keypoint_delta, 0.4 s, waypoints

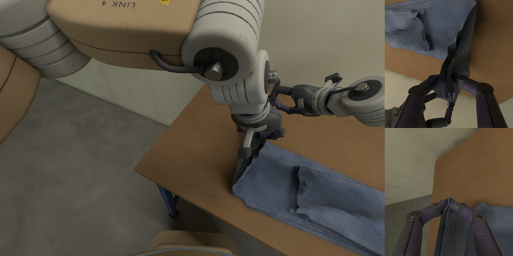R 256 313 387, -21 61 77, 65 67 -35, 0, tips 0 -10 145, 0 5 143. L 178 313 248, 48 84 26, -83 34 44, 2, tips 0 10 143, 0 -8 143. Base. Head 3 49. Camera 1319, 0 75 66, 100 0 0

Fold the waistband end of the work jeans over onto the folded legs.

R499500500501501501501501501t500530480i500461470 L499500500505498497498500501t500474483i500537473 B457410500 E500498
